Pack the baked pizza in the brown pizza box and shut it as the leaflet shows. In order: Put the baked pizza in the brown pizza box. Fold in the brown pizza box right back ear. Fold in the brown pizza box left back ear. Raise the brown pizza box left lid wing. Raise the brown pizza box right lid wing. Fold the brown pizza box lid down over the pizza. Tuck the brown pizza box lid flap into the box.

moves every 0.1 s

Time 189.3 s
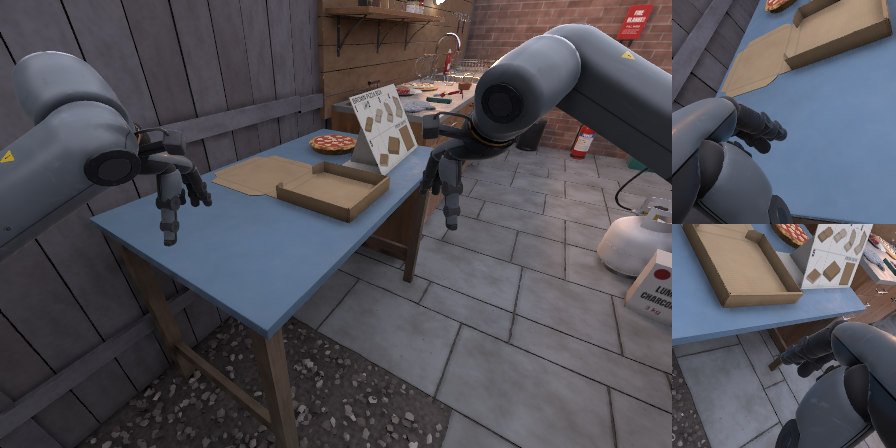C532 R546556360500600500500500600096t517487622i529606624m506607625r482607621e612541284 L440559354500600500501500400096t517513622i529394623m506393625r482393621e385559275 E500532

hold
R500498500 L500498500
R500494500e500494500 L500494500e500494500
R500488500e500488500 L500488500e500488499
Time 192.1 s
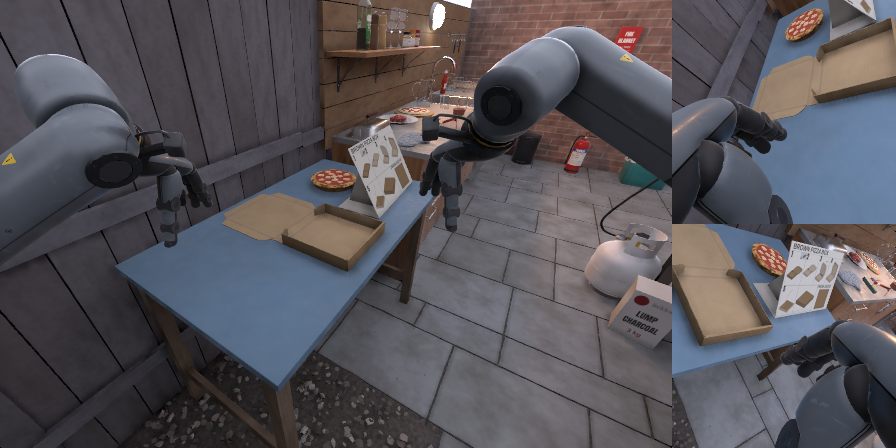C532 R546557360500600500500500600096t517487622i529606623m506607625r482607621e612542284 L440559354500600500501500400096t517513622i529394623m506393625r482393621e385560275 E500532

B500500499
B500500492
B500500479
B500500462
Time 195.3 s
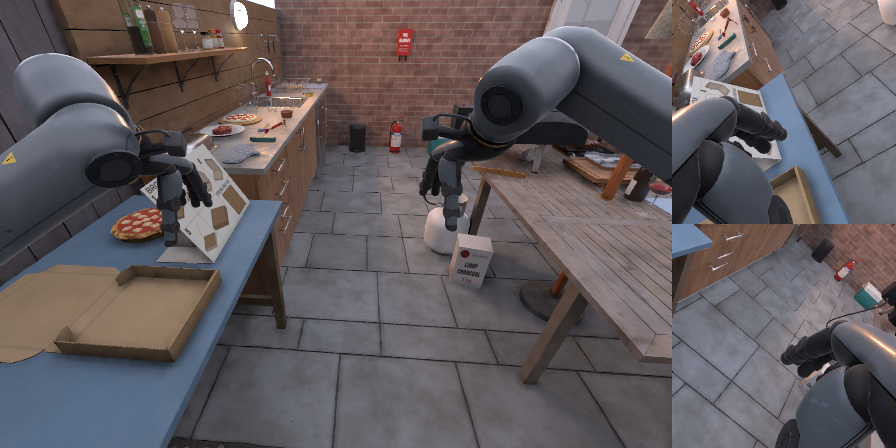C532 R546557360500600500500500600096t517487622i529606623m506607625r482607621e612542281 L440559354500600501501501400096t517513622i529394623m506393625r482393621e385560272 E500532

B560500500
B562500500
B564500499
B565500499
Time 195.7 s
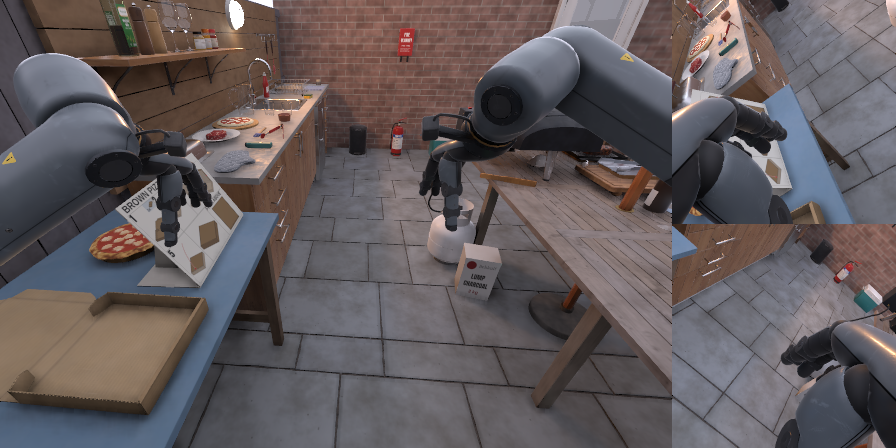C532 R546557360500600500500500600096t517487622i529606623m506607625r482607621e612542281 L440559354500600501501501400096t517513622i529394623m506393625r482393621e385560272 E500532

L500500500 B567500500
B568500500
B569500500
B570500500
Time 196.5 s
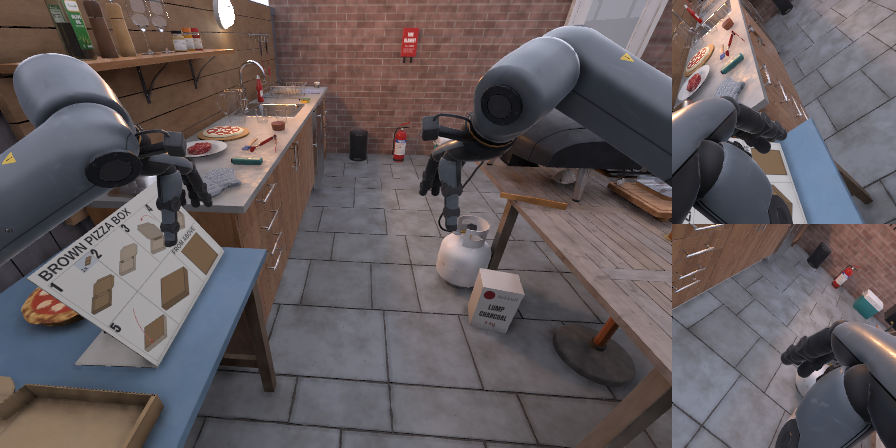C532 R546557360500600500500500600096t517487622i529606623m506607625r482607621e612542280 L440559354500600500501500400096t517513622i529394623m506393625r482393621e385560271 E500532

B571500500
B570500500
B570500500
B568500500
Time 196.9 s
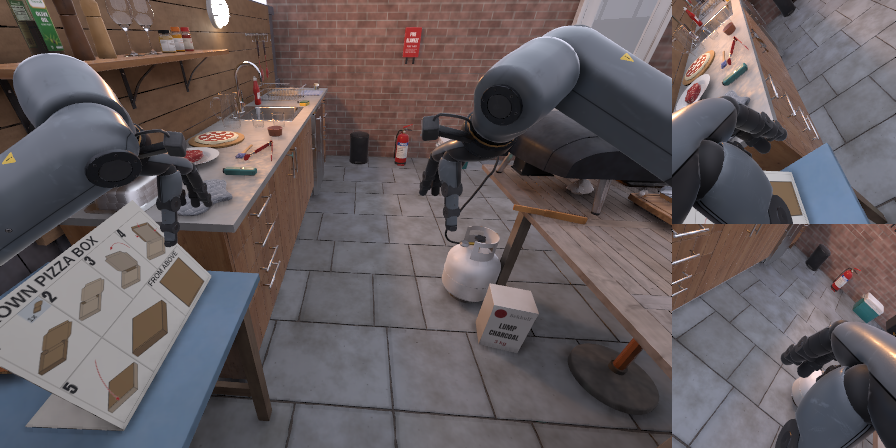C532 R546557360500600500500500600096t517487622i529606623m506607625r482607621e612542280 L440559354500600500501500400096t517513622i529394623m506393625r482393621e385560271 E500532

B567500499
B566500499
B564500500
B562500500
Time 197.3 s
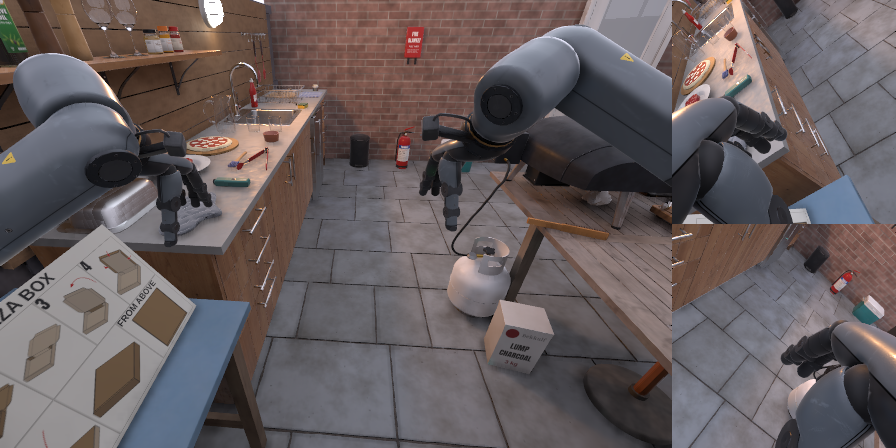C532 R546557360500600500500500600096t517487622i529606623m506607625r482607621e612542280 L440559354500600500501500400096t517513622i529394623m506393625r482393621e385560272 E500532

B560500500
B558500500
B556500500
B553500500
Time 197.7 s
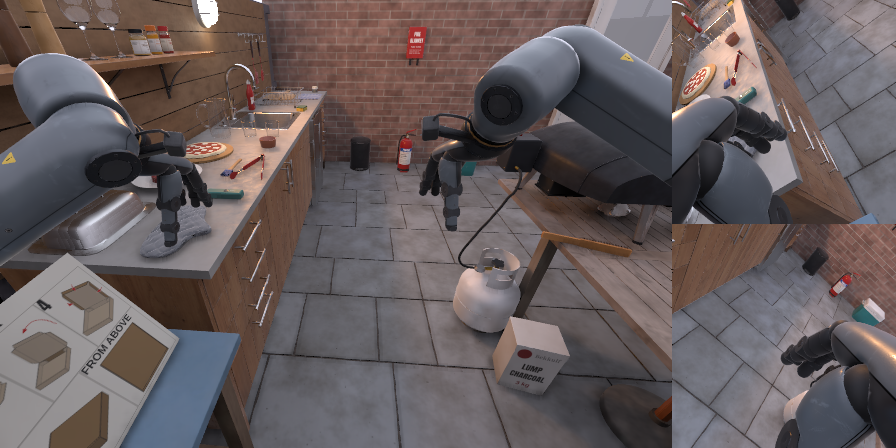C532 R546557360500600500500500600096t517487622i529606623m506607625r482607621e612542281 L440559354500600500501500400096t517513622i529394623m506393625r482393621e385560272 E500532

B550500500
B547500500
B543500499
B540500499
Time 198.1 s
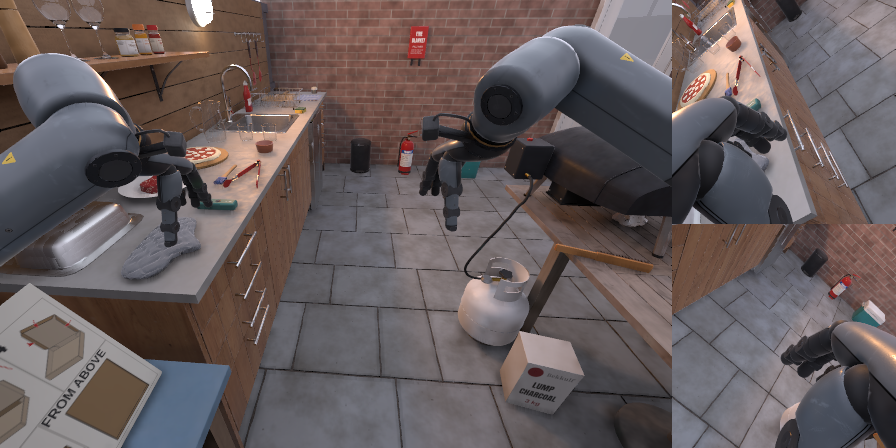C532 R546557360500600500500500600096t517487622i529606623m506607625r482607621e612542282 L440559354500600500501500400096t517513622i529394623m506393625r482393621e385560273 E500532

B538500500
B534500500
B530500500
B526500500
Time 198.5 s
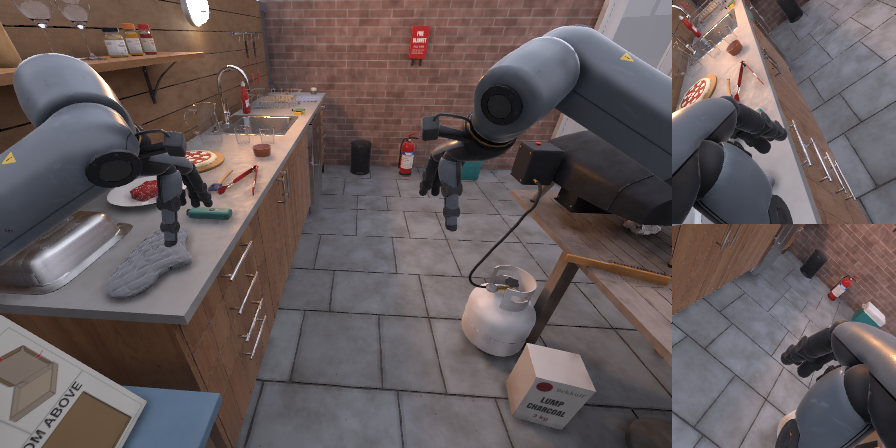C532 R546557360500600500500500600096t517487622i529606623m506607625r482607621e612542282 L440559354500600500501500400096t517513622i529394623m506393625r482393621e385560273 E500532

B522500500
B518500500
B515500500
B511500500
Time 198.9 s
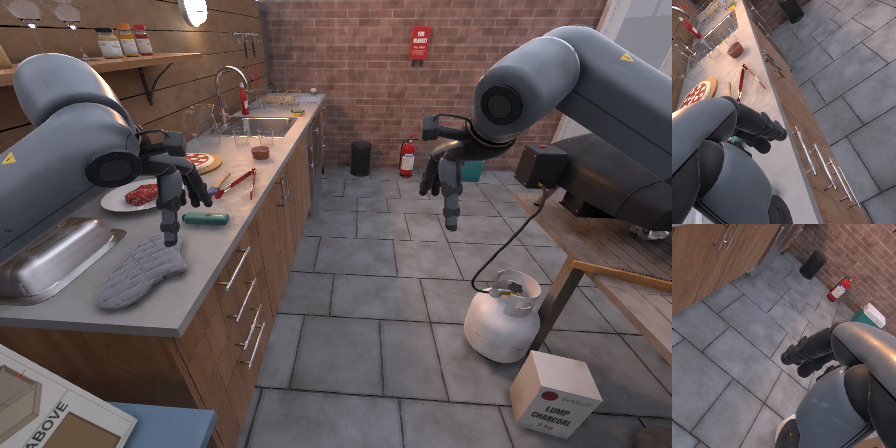C532 R546557360500600500500500600096t517487622i529606623m506607625r482607621e612542283 L440559354500600500501500400096t517513622i529394623m506393625r482393621e385560274 E500532

B506500500
hold
B500500504
B500500510
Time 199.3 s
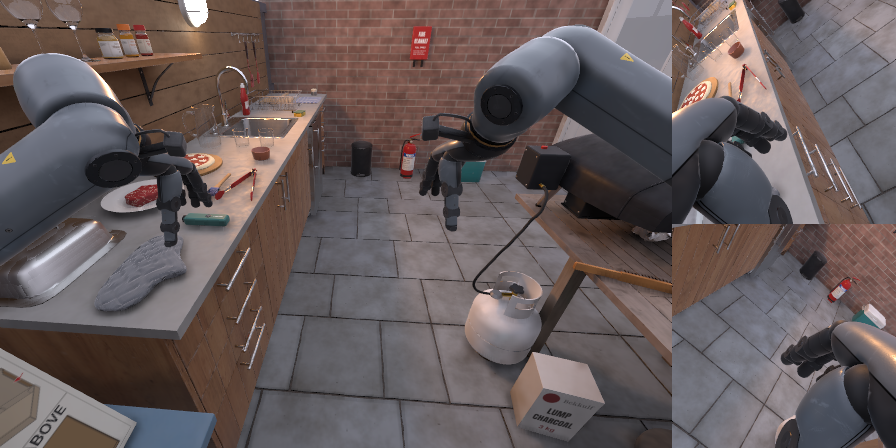C532 R546557360500600500500500600096t517487622i529606623m506607625r482607621e612542284 L440559354500600500501500400096t517513622i529394623m506393625r482393621e385560276 E500532

B500500518
B500500525
R498500501 L498501500 B500500532
L498500499 B500500538
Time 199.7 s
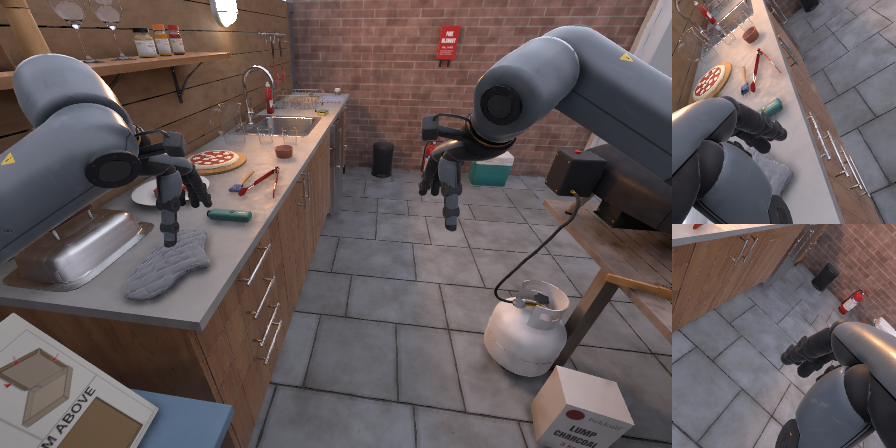C532 R546557360500600500500500600096t517487622i529606623m506607625r482607621e612542282 L440559354500600500501500400096t517513622i529394623m506393625r482393621e386560277 E500532

B500500544
B500500550
B500500555
R499500500 L499500500 B500500560
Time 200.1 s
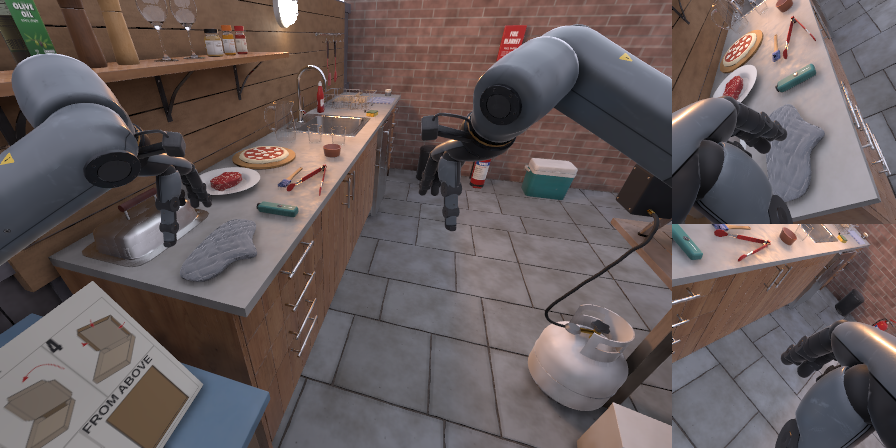C532 R546557360500600500500500600096t517487622i529606623m506607625r482607621e613542282 L440559354500600500501500400096t517513622i529394623m506393625r482393621e386560278 E500532

B500500564
B500500569
L499500499 B500500573
R499499500 B500500577
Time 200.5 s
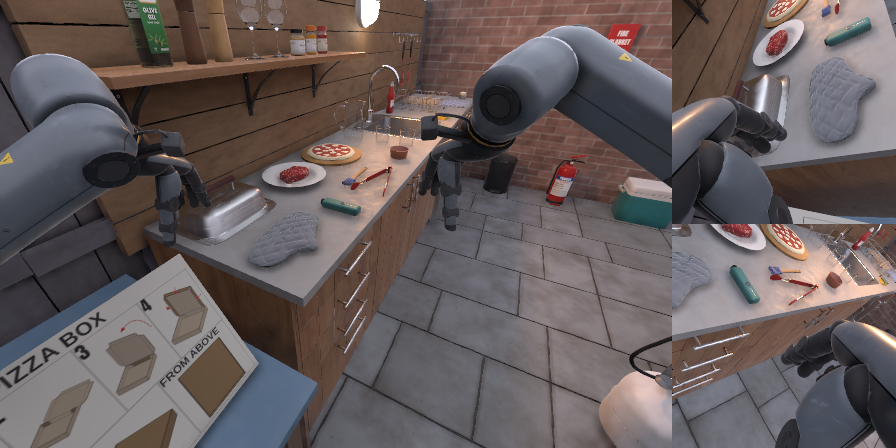C532 R546557360500600500500500600096t517487622i529606623m506607625r482607621e613542281 L440559354500600500501500400096t517513622i529394623m506393625r482393621e387560278 E500532

B500500579
B500500581
L499499499 B500500583
R500500499 B500500584
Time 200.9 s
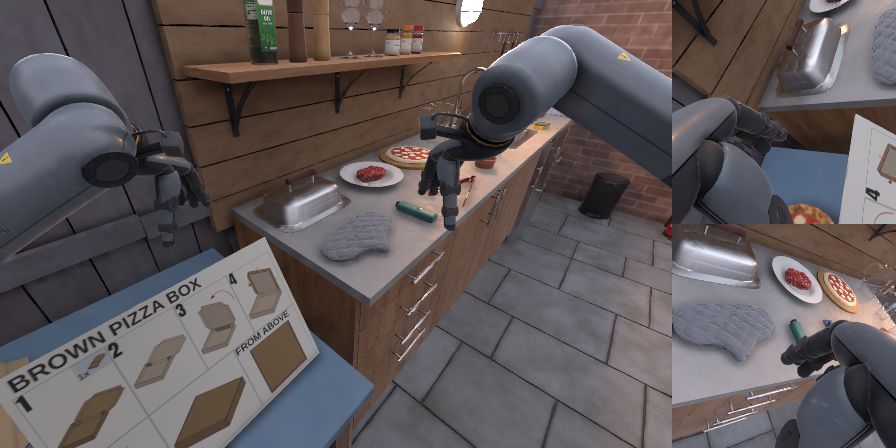C532 R546557361500600500500500600096t517487622i529606623m506607625r482607621e613542281 L440559354500600500501500400096t517513622i529394623m506393625r482393621e387560278 E500532

B500500584
B500500583
B500500582
B500500581
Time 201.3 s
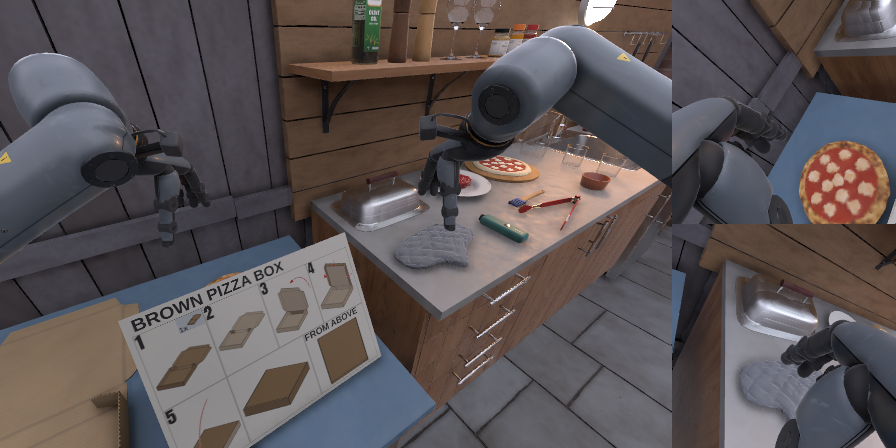C532 R546557361500600500500500600096t517487622i529606623m506607625r482607621e613542281 L440559354500600500501500400096t517513622i529394623m506393625r482393621e387560278 E500532

L501500499 B500500579
B500500576
B500500572
B500500568
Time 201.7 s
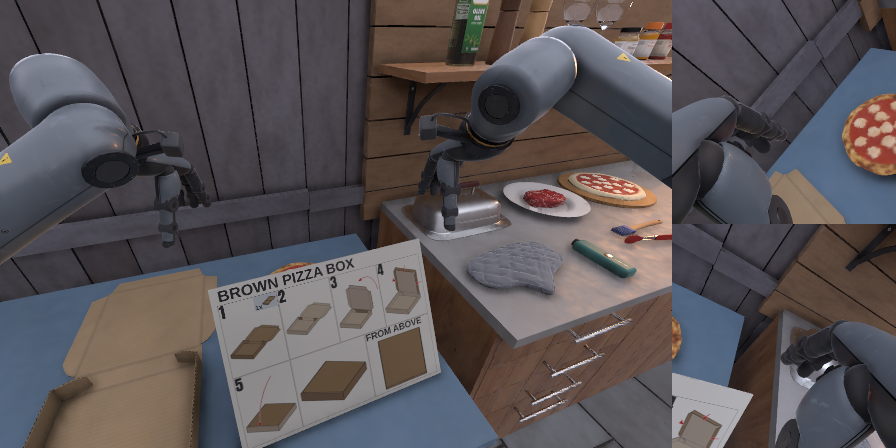C532 R546557361500600500500500600096t517487622i529606623m506607625r482607621e611542284 L440559354500600500501500400096t517513622i529394623m506393625r482393621e385560275 E500532

B500500564
B500500560
B500500554
R501500499 B500500548
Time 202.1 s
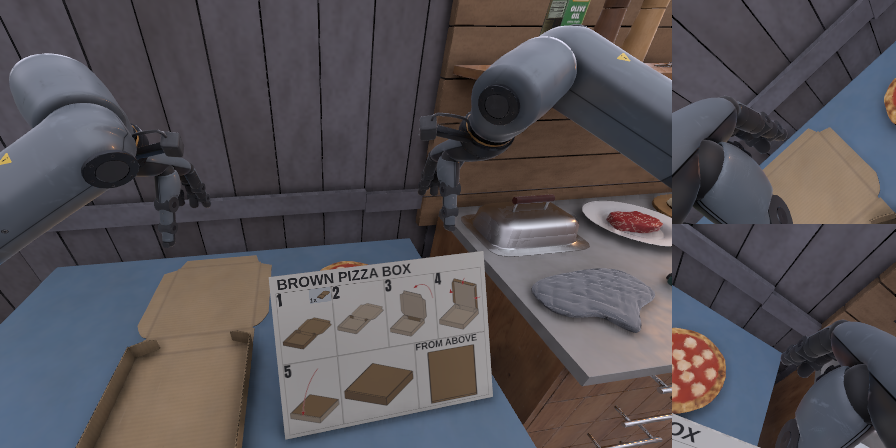C532 R546557361500600500500500600096t517487622i529606623m506607625r482607621e613542282 L440559354500600500501500400096t517513622i529394623m506393625r482393621e386560277 E500532

L501499500 B500500542
B500500536
L502500500 B500500530
R501500500 B500500523
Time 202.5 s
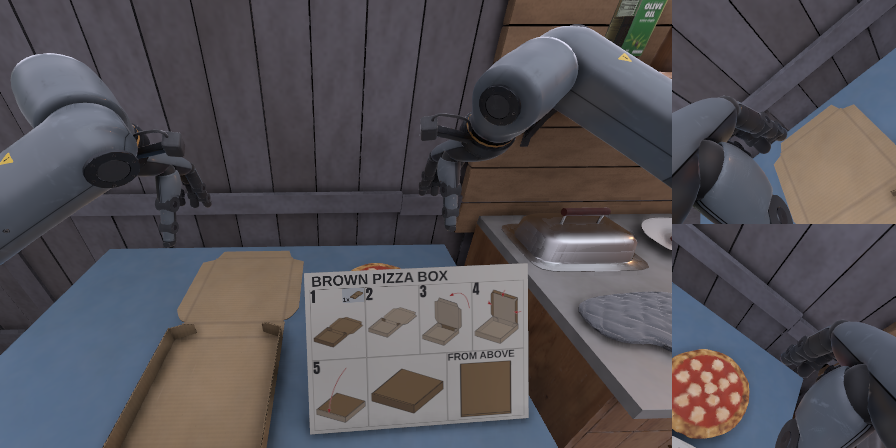C532 R546557360500600500500500600096t517487622i529606623m506607625r482607621e611542284 L440559354500600500501500400096t517513622i529394623m506393625r482393621e385560275 E500532

B500500516
R502500500 L501499500 B500500509
hold
hold
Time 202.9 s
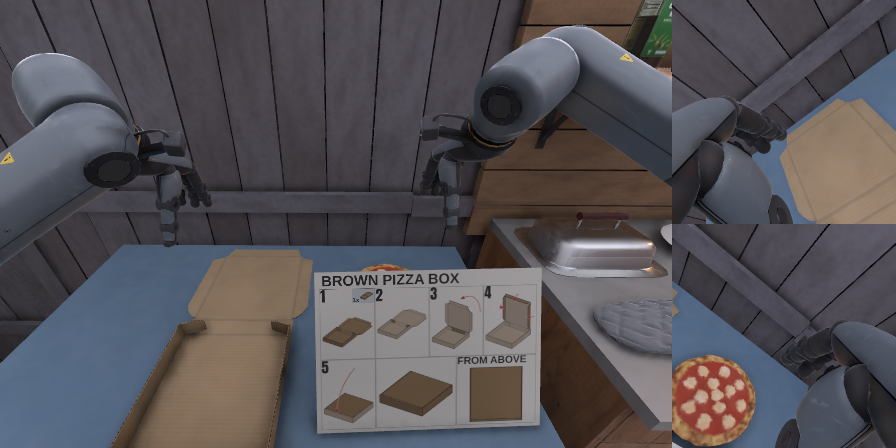C532 R546557360500600500500500600096t517487622i529606623m506607625r482607621e612542284 L440559354500600500501500400096t517513622i529394623m506393625r482393621e385560275 E500532

L501500500
hold
hold
E500501
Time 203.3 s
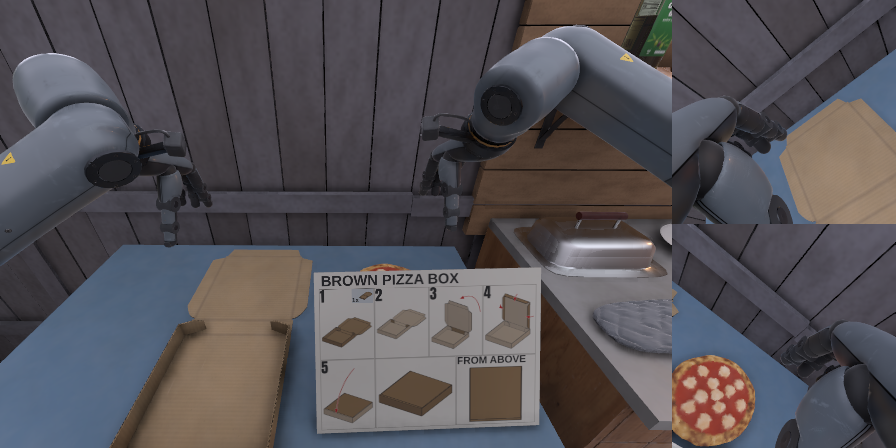C532 R546557360500600500500500600096t517487622i529606623m506607625r482607621e612542284 L440559354500600500501500400096t517513622i529394623m506393625r482393621e385560275 E500532

E507514
E520540
E535568
E542583
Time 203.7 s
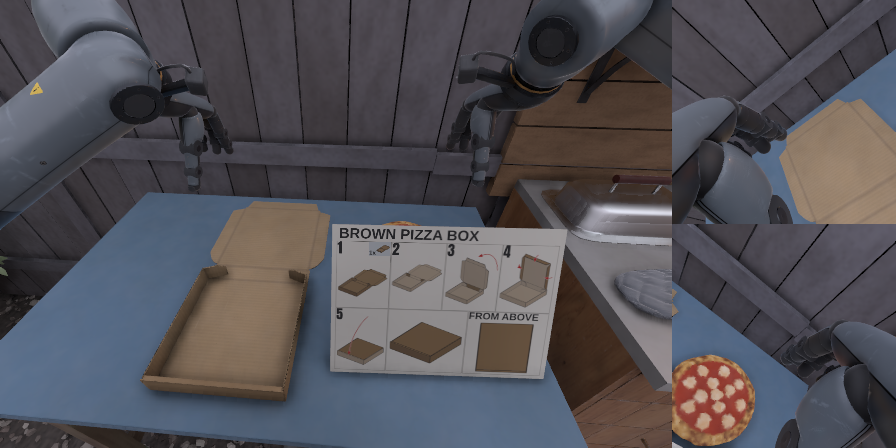C543 R559553358500600500509500600096t517487622i529606623m506607625r482607621e616538276 L453555362500600500492500400096t517513622i529394623m506393625r482393621e390556288 E505543

E539576
E526551
hold
hold
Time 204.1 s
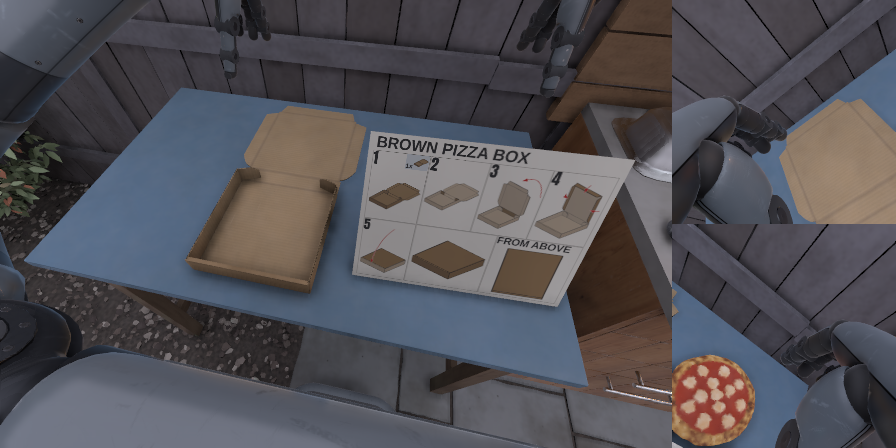C556 R573549354500600500521500598096t517487622i529606623m506607625r482607621e621534266 L468551370500600500480500402096t517513622i529394623m506393625r482393621e397552304 E511556

hold
hold
hold
hold
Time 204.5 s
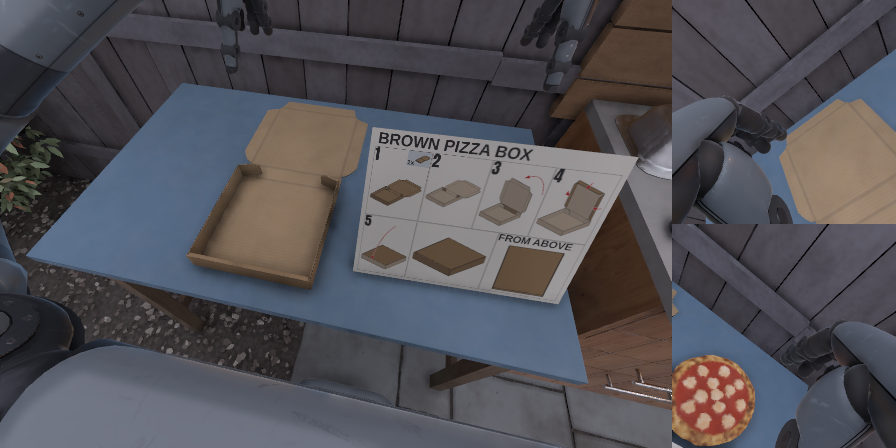C556 R573549354500600500521500598096t517487622i529606623m506607625r482607621e621534266 L468551370500600500480500402096t517513622i529394623m506393625r482393621e398552304 E512556

hold
Lr500502500
Lr502520501
Lr504551488
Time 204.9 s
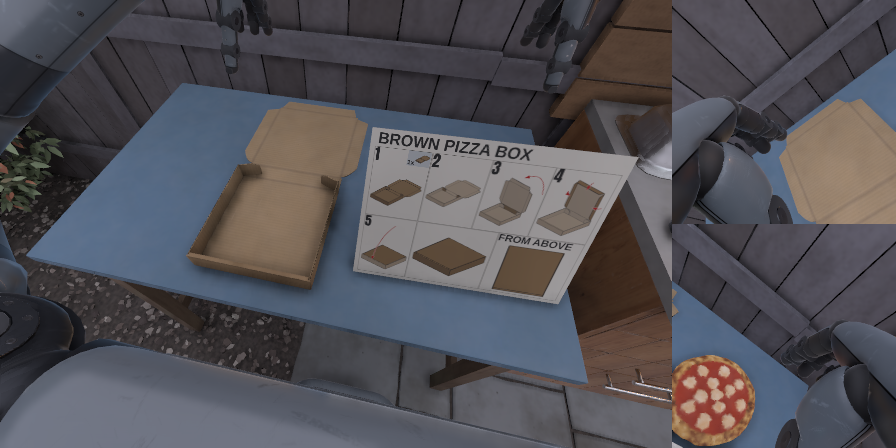C556 R573549354500600500521500598096t517487622i529606623m506607625r482607621e621534266 L468551370500600500480500402096t517513622i529394623m506393625r483404622e398552304 E512556

Lr505563459
Lr503546449
hold
hold
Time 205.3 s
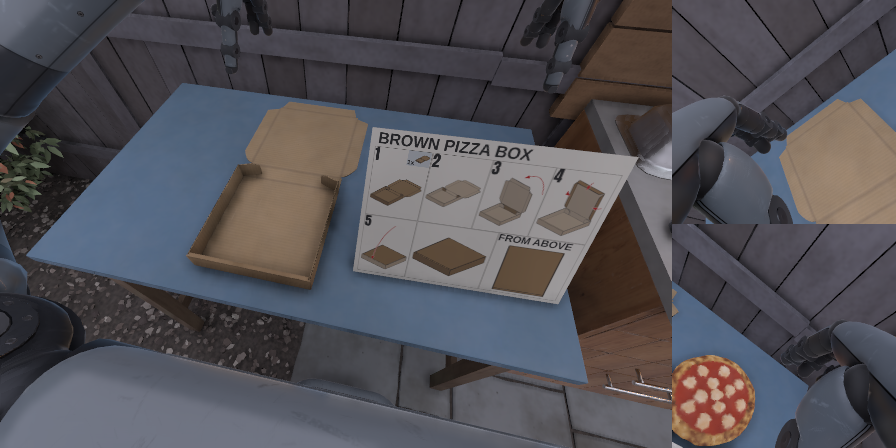C556 R573549354500600500521500598096t517487622i529606623m506607625r482607621e621534266 L468551370500600500480500402096t517513622i529394623m506393625r487461572e398552304 E512556

Lr500501494
Lr500499496
Rr500499500
Rr502480501 Lr500499498
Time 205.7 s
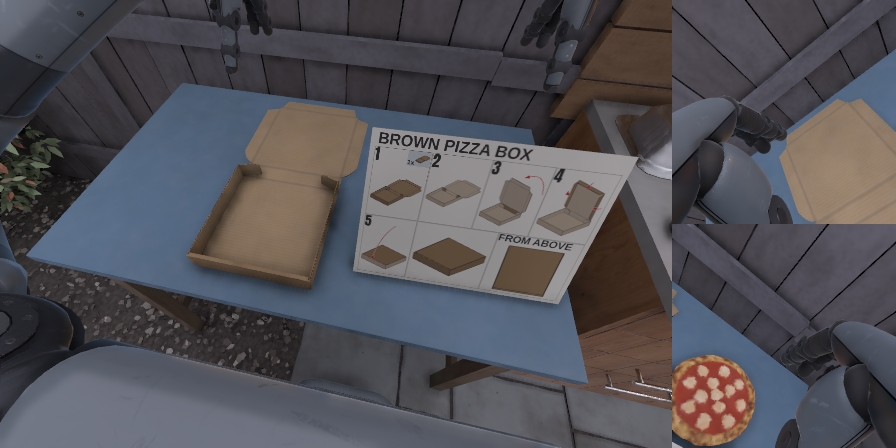C556 R573549354500600500521500598096t517487622i529606623m506607625r482607621e621534266 L468551370500600500480500402096t517513622i529394623m506393625r487460568e398552304 E512556

Rr504448488
Rr505437459
Rr503455448
Rr501483458
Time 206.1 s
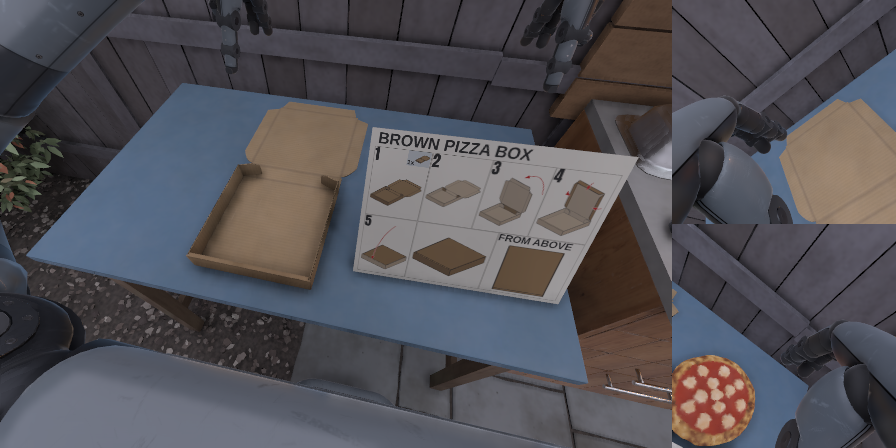C556 R573549354500600500521500598096t517487622i529606623m506607625r487540578e621534266 L468551370500600500480500402096t517513622i529394623m506393625r487460567e398552304 E512556

Rr500498481
Rr500500494
Rr500500498 B501500500
B509500500
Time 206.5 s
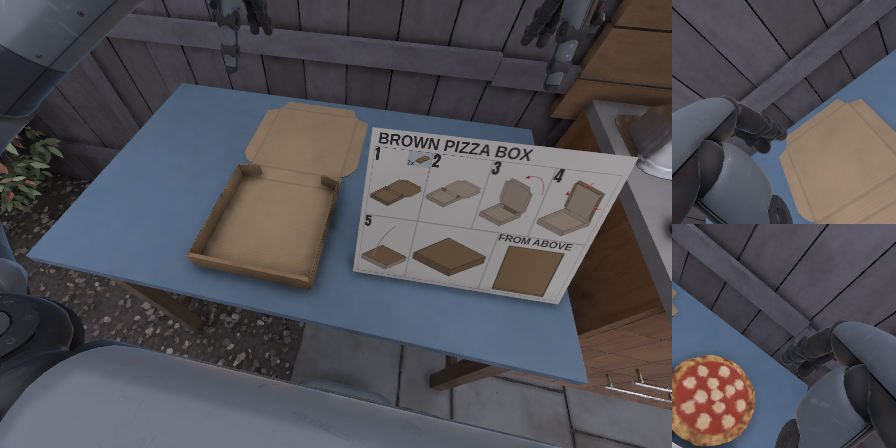C556 R573549354500600500521500598096t517487622i529606623m506607625r487540567e621534266 L468551370500600500480500402096t517513622i529394623m506393625r487460567e398552304 E512556

B524500500
B537500500
B544500500
B544500500
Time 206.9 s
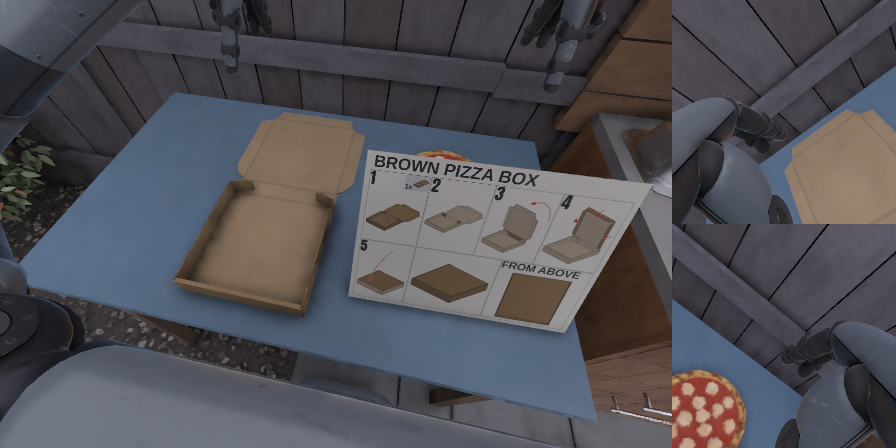C556 R573549354500600500521500598096t517487622i529606623m506607625r487540567e620534262 L468551370500600500480500402096t517513622i529394623m506393625r487460567e397552301 E512556

B535500500
B520500500
hold
hold
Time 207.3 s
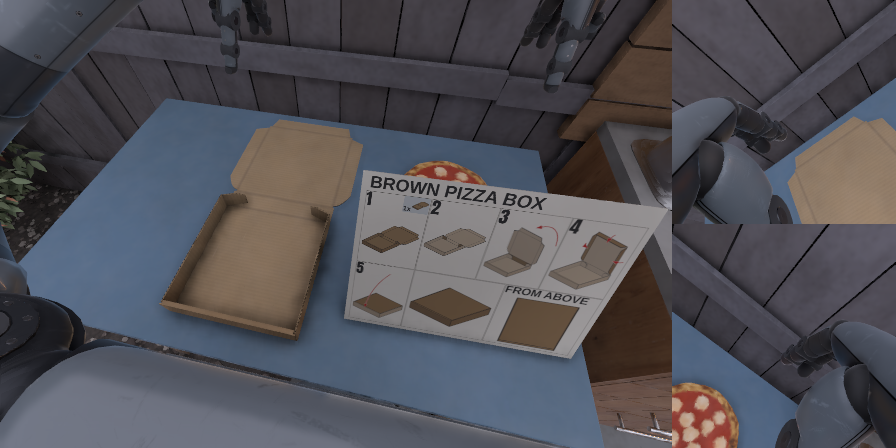C556 R573549353500600500521500598096t517487622i529606623m506607625r487540567e621534264 L468552369500600500480500402096t517513622i529394623m506393625r487460567e397551303 E512556

hold
hold
hold
hold
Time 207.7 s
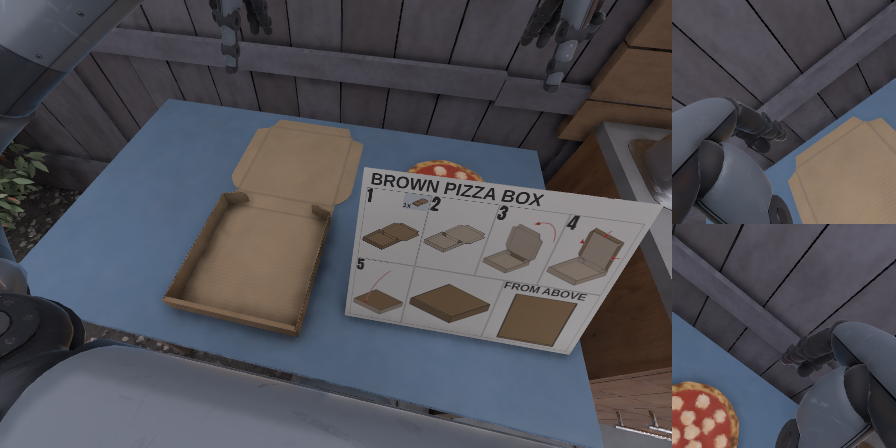C556 R573549354500600500521500598096t517487622i529606623m506607625r487540567e621534265 L468552370500600500480500402096t517513622i529394623m506393625r487460567e397552303 E512556

hold
hold
hold
hold
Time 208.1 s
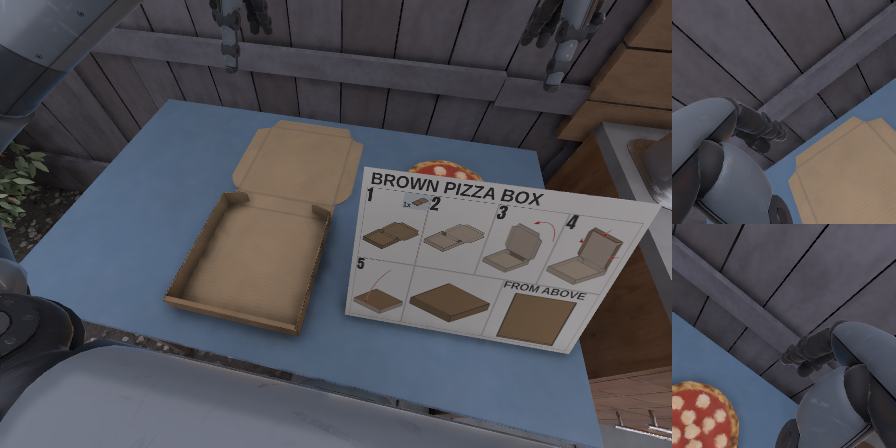C556 R573549354500600500521500598096t517487622i529606623m506607625r487540567e621534266 L468551370500600501480501402096t517513622i529394623m506393625r487460567e398552305 E512556

hold
R498502501500500501500
R494502499500500504500
R490503497500501507500e501500498
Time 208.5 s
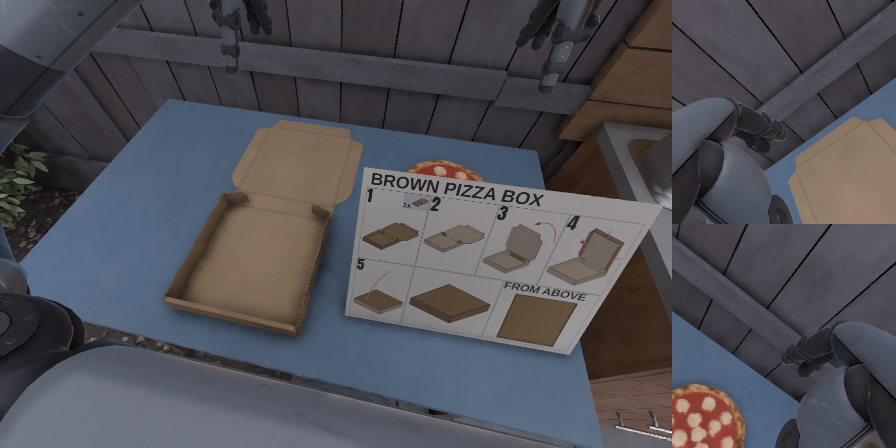C556 R571549354496600500521500598096t517487622i529606623m506607625r487540567e621534266 L468551370500600500480500402096t517513622i529394623m506393625r487460567e398552304 E512556

R486505497499502509500e501497497
R483506498499502512500e501498497
R479506497499503515500e502499496
R476506495498504518500e502500496
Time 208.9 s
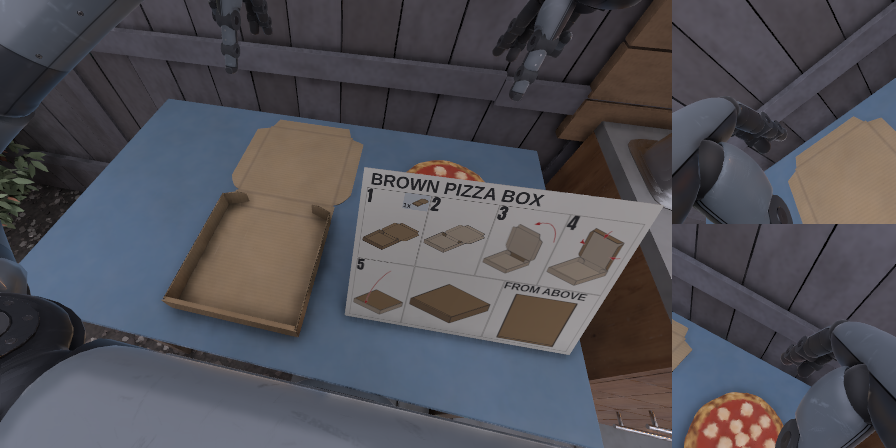C556 R562552352476597499524507597096t517487622i529606623m506607625r487540567e621534264 L468551370500600500480500402096t517513622i529394623m506393625r487460567e398552304 E512556

R473505493496505521500e502498495
R470503492494507524500e503497493
R469500492493509527500e503498493
R469497492491510530500e503499493
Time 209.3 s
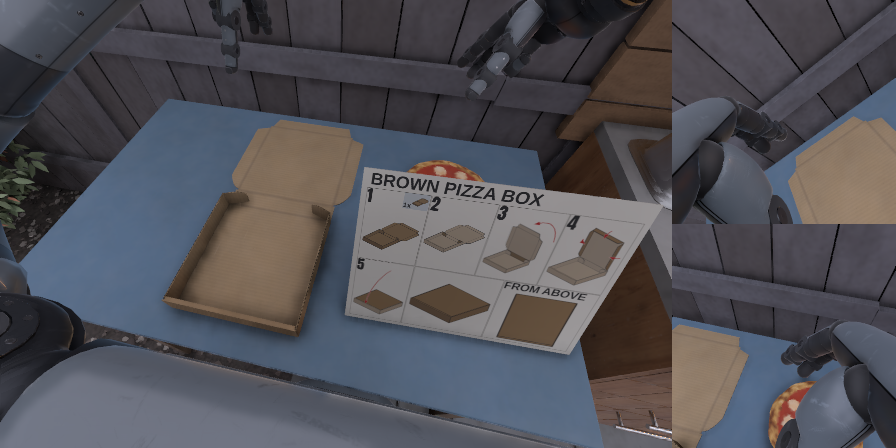C556 R547552349442581496529526592096t517487622i529606623m506607625r487540567e623533262 L468551370500600500480500402096t517513622i529394623m506393625r487460567e398552304 E512556

R470493492489512532500e503498492
R471488493486514534500e503498492
R474483495484516535500e502497493
R479477499481517536500e502498494
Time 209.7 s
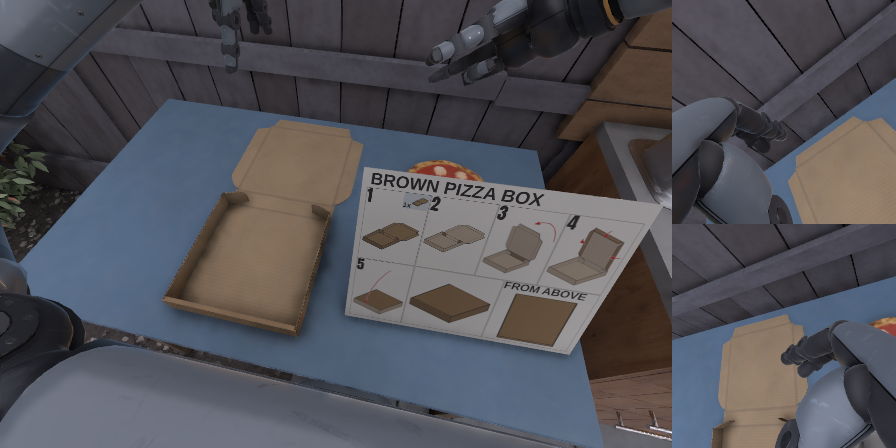C556 R534545347409541500526559576096t517487622i529606623m506607625r487540567e624531259 L468551370500600500480500402096t517513622i529394623m506393625r487460567e398552304 E512556

R484473503479518538500e502497493
R490470507477519539500e502495492
R497467512476520538500e502495493
R504467516474521538500e501495494
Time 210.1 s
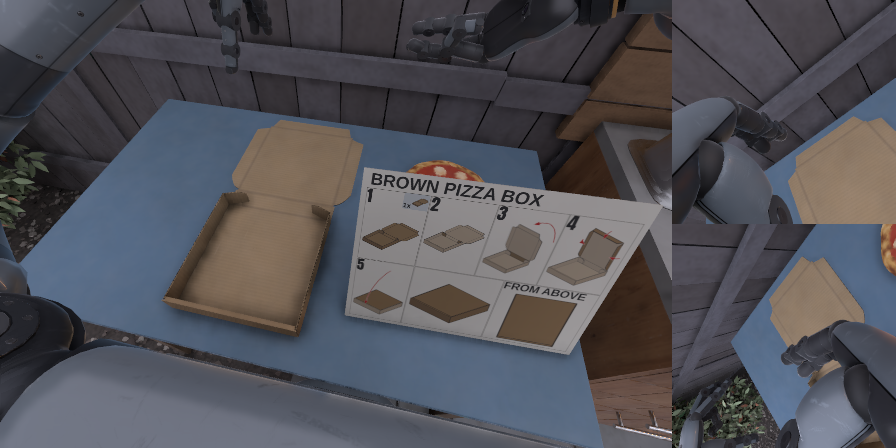C556 R530529352404487524499590544096t517487622i529606623m506607625r487540567e624530256 L468551370500600500480500402096t517513622i529394623m506393625r487460567e397552304 E512556

R512469521473521539500e501494493
R520474525471522540500e501495493
R527480528470523540500e501496494
R534489530468523540500e501496494
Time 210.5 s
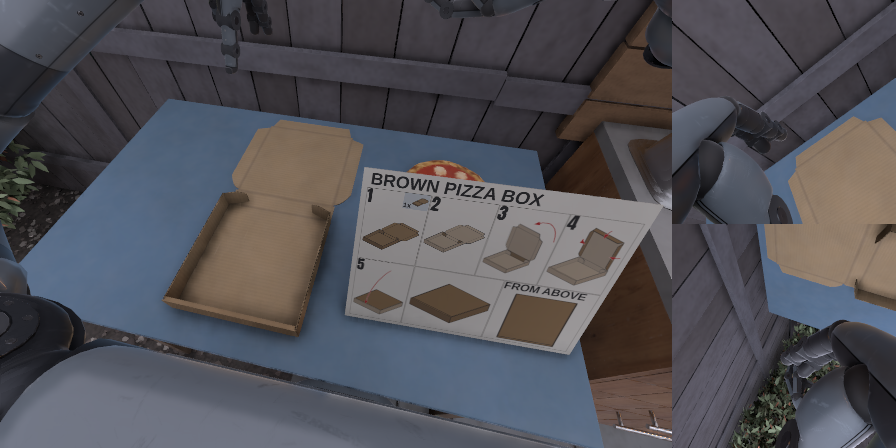C556 R541518365438457566452587510096t517487622i529606623m506607625r487540567e625527253 L468551370500600500480500402096t517513622i529394623m506393625r487460567e398552304 E512556

R540498530467524540500e501494493
R546509529465525540500e501494492
R549520525464526541500e501495492
R550531520464527541500e501496492
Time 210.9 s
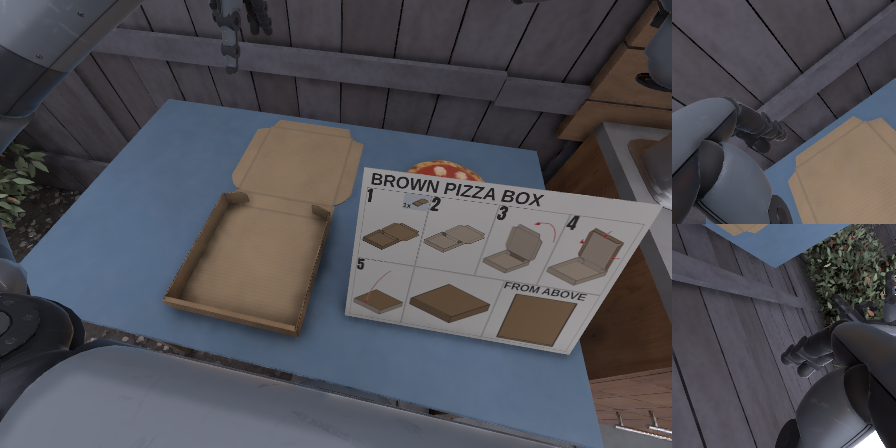C556 R564524378492481598410543501096t517487622i529606623m506607625r487540567e625524250 L468551370500600500480500402096t517513622i529394623m506393625r487460567e397552304 E512556

R550541514463529541500
R548548507462531542500
R546554500461533543500
R543558492460536545500e499494497
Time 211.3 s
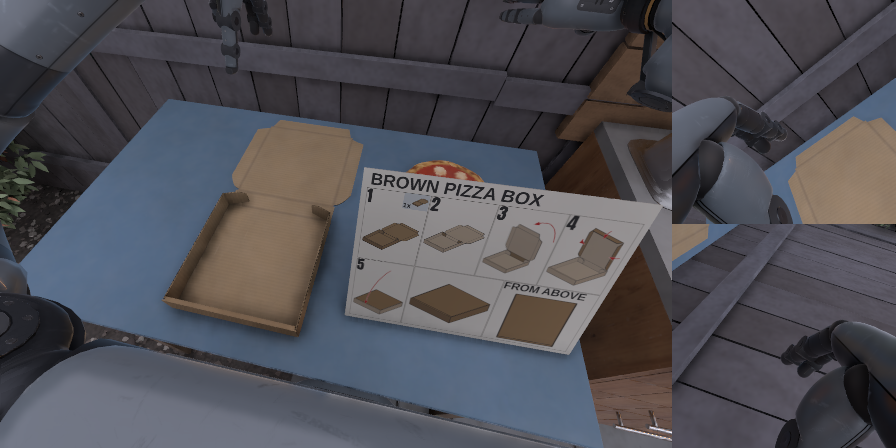C556 R586549380529547583408489538096t517487622i529606623m506607625r487540567e625524248 L468551370500600500480500402096t517513622i529394623m506393625r487460567e397552304 E512556

R536555487461540544500e498493500
R527545484464541541500
R518536484469540536500
R512527485473539532500
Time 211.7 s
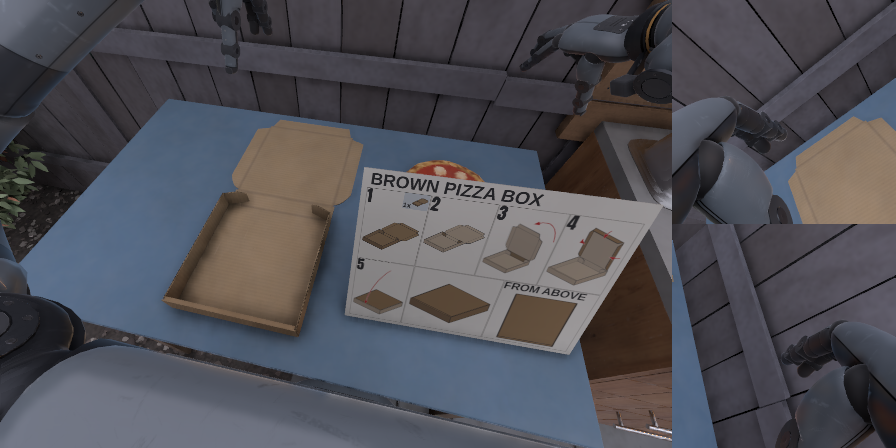C556 R597570371518594528461480590096t517487622i529606623m506607625r487540567e624522250 L468551370500600500480500402096t517513622i529394623m506393625r487460567e398552304 E512556

R508520487476538528500
R506514488478537524500
R503510489480535520500
R502508489482534518500
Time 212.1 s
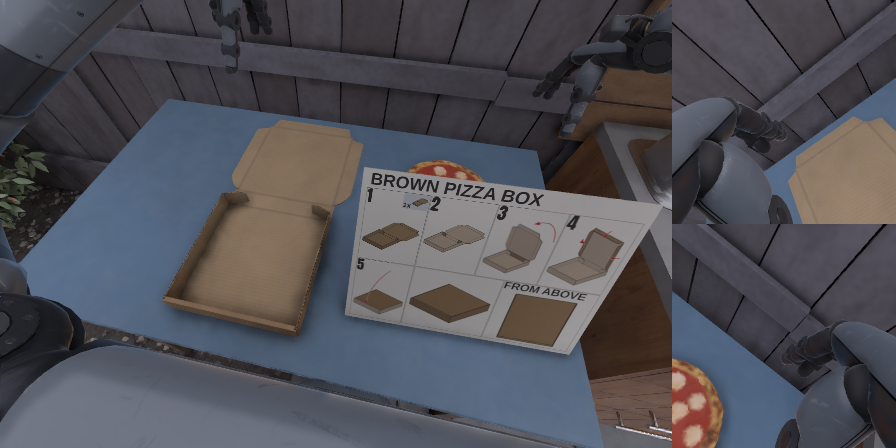C556 R598577365488599494518508598096t517487622i529606623m506607625r487540567e623522254 L468551370500600500480500402096t517513622i529394623m506393625r487460567e397552304 E512556

R500506490484533515500
R500504490484532513500
R499503491485529511500
R499502491486527508500
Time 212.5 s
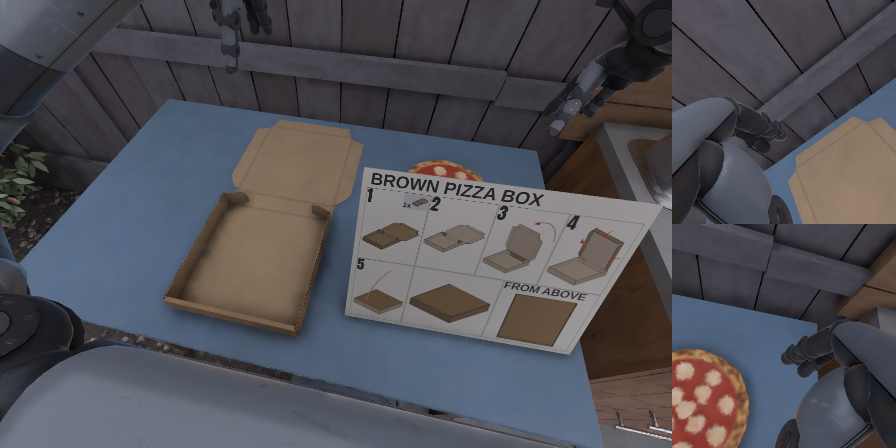C556 R597578360463591484556536575096t517487622i529606623m506607625r487540567e621522259 L468551370500600500480500402096t517513622i529394623m506393625r487460567e397552304 E512556

R498501491487525507500
R498501491489523506500
R498500492490520504500
R498500493490517503500
